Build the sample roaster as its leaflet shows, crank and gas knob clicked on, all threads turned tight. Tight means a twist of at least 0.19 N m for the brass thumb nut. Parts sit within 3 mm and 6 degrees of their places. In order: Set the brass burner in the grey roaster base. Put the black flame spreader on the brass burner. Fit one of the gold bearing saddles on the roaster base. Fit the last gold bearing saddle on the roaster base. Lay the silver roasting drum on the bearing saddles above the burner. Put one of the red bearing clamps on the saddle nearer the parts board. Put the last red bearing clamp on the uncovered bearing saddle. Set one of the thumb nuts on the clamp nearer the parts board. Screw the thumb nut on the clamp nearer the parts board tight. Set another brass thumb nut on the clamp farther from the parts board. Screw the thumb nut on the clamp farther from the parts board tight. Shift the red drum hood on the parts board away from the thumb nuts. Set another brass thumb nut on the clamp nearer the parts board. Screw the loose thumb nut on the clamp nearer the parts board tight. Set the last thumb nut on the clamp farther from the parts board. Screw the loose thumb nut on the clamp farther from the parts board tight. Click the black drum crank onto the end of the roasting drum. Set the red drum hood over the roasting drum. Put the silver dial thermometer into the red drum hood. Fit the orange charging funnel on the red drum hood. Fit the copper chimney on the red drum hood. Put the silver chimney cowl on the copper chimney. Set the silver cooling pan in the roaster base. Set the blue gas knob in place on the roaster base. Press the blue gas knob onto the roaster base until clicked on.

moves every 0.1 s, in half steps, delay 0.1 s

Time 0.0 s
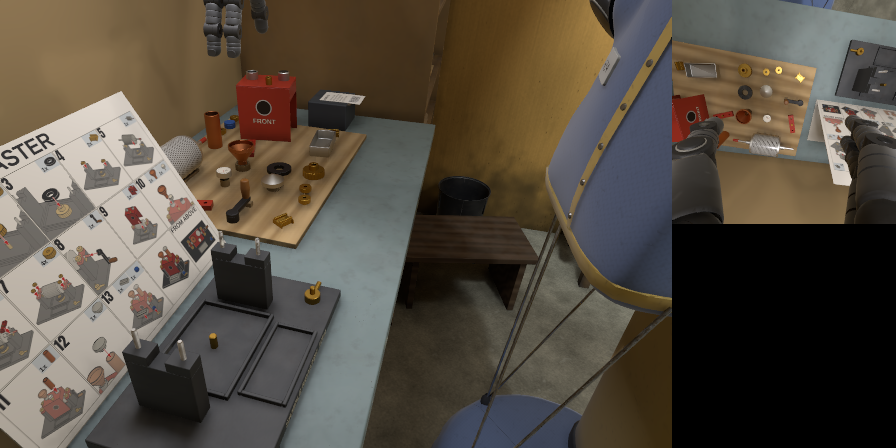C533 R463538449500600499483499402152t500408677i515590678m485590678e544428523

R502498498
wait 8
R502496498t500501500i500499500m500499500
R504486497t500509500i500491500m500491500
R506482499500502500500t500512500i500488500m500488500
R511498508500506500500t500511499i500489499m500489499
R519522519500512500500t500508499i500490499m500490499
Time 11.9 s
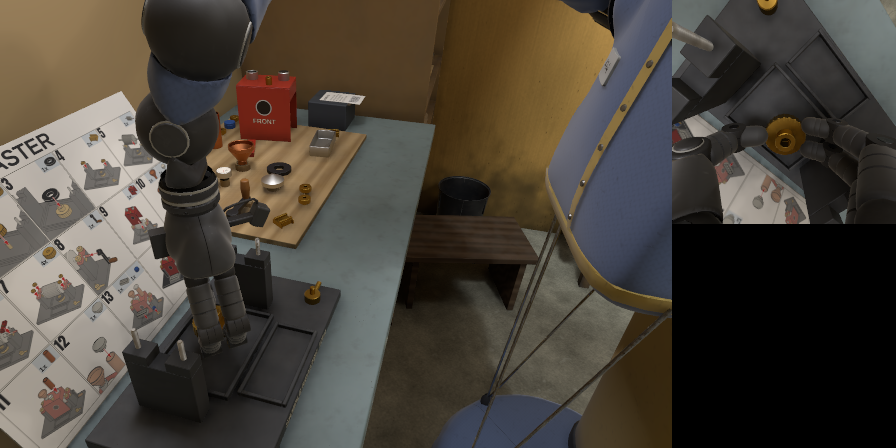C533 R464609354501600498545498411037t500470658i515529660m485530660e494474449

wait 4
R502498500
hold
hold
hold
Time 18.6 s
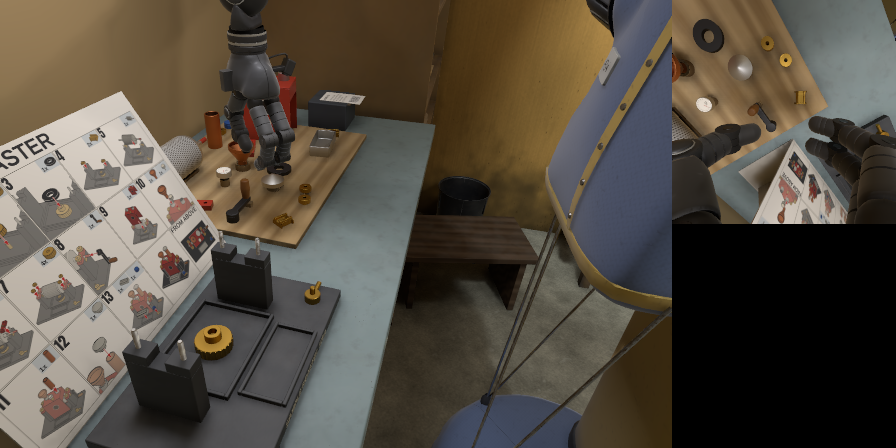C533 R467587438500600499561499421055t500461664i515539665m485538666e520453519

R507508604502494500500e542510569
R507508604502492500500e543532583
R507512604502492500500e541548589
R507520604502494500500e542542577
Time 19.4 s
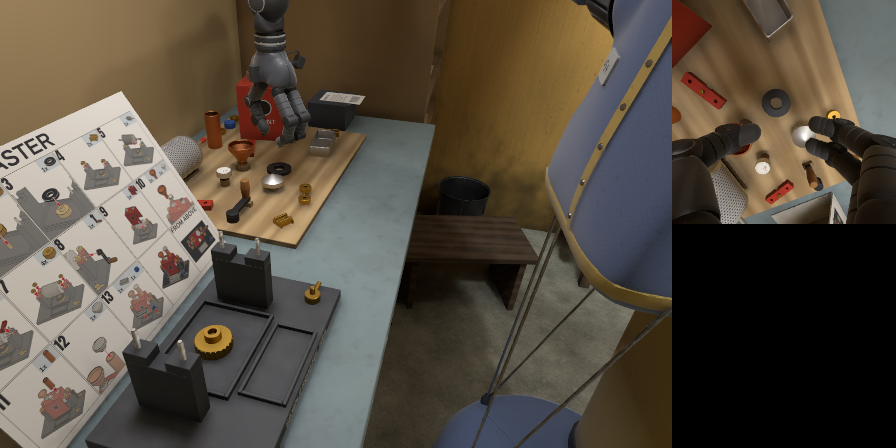C533 R470599484500600499569499428055t500460664i515539665m485538666e540470555

R502554516
R503544504
R504534497
R502524498e493532509
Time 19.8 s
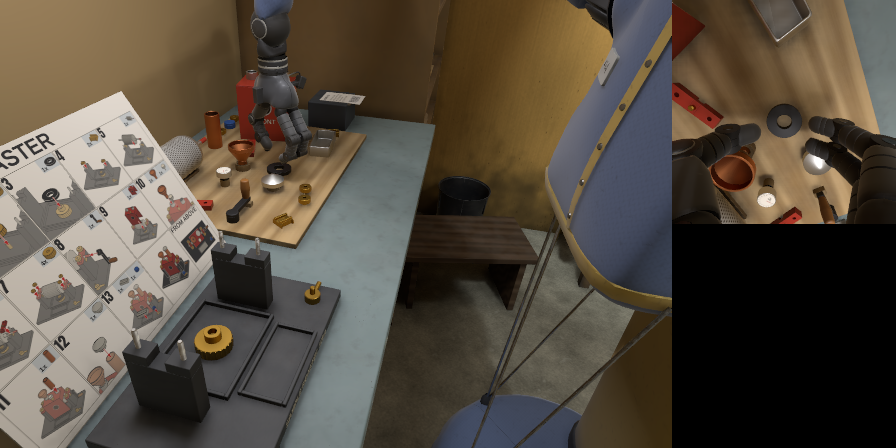C533 R470609487501600500569500428055t500460664i515539665m485538666e539476556

R502512498
R502502498
hold
hold
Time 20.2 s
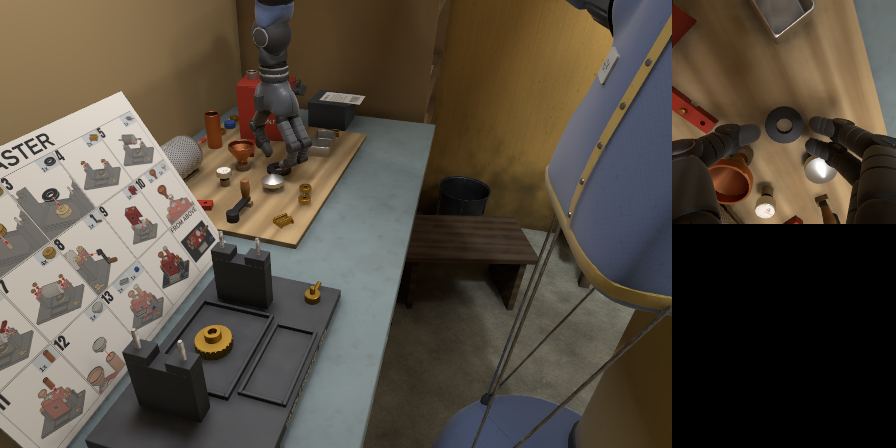C533 R470612487500600500569500428055t500460664i515539665m485538666e538479557

hold
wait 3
R500508498
R500518498
R500520498
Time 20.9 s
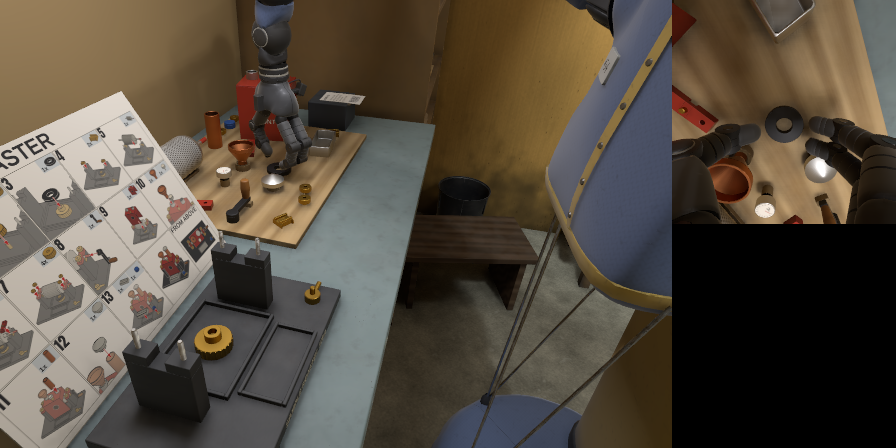C533 R470612486500600500569500428055t500460664i515539665m485538666e537480557

R502514498
R502510498
R502506498
R502502498
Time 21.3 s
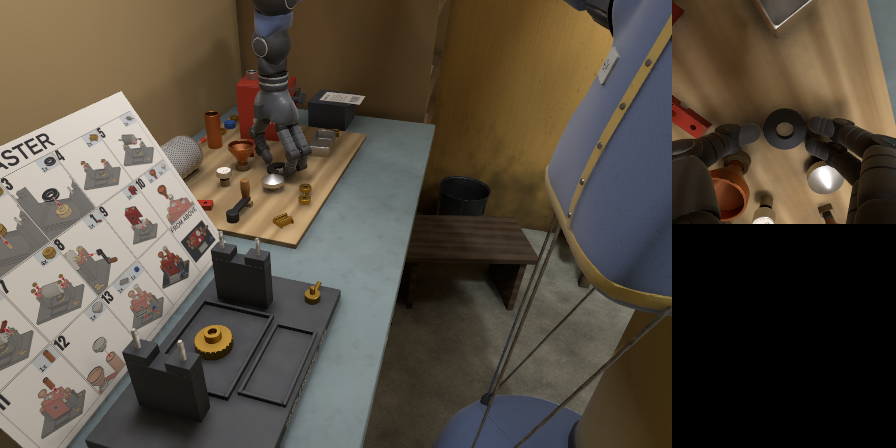C533 R470617487500600500569500428055t500460664i515539665m485538666e536482557

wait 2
R502498498
R502500498
hold
Rt500500501
hold
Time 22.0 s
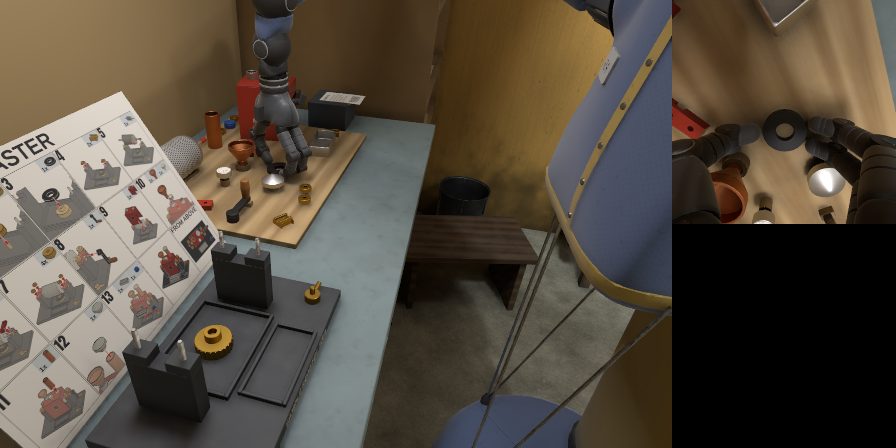C533 R470617486500600500569500428055t500461664i515539665m485538666e536483557

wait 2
Rt500500499i500498497m500498497
Rt500504495i500494495m500495495
R502498498m500495495
Rt500503496i500495498m500496497
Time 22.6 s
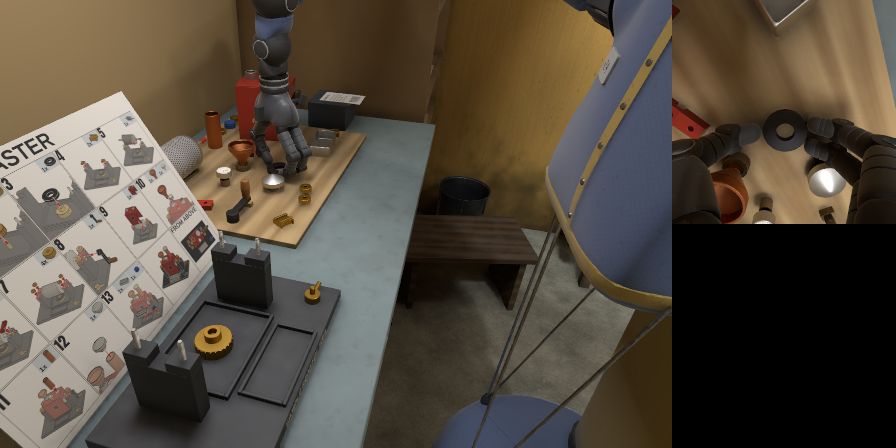C533 R470618487500600500569500428051t500462662i515536662m485536663e536483557

Rm500497499
Rt500501500i500494500m500495500
Rt500502501m500495500
Rt500499501i500499499m500499500
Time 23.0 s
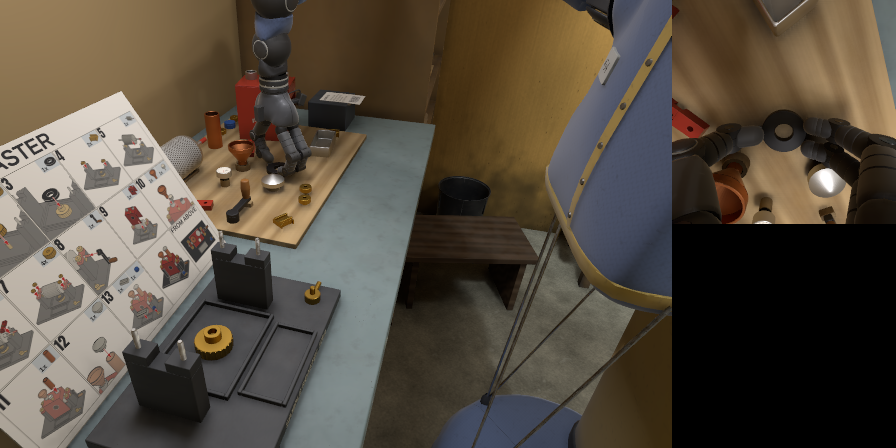C533 R470617486500600500569500428043t500465658i515531661m485531660e536483557

Rt500502500i500499499m500499499
Rt500504498i500497498m500498498
Rt500506498i500496498m500496498
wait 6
R502496498
hold
R502492498
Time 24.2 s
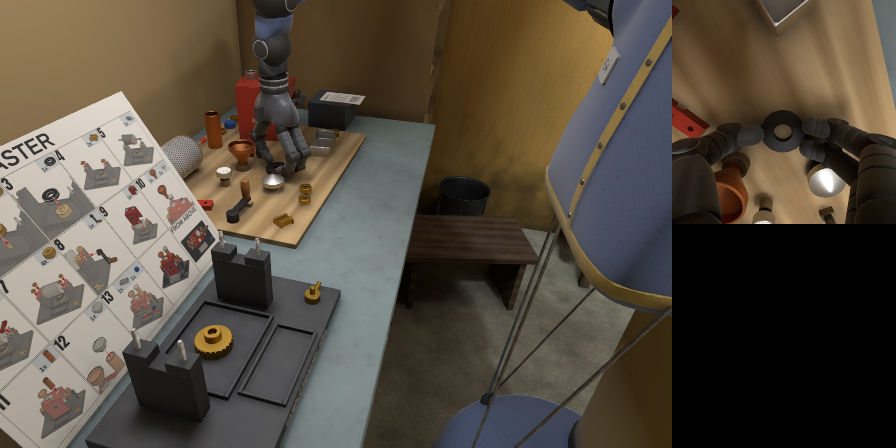C533 R470617486500600500569500428043t500464660i515530660m485530660e536483557

R502490498
R502488498
R502484498
R500486498
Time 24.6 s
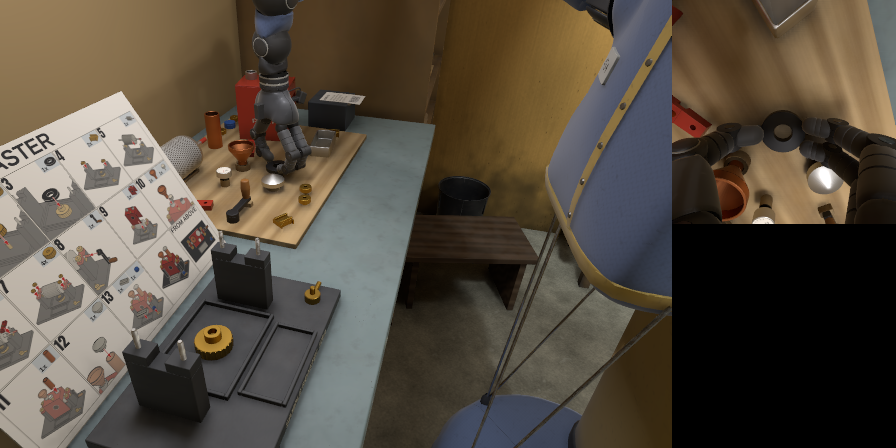C533 R470616486500600500569500428043t500464660i515530660m485530660e536482557

hold
hold
Rt500506497i500496499m500496499
hold
R502478498
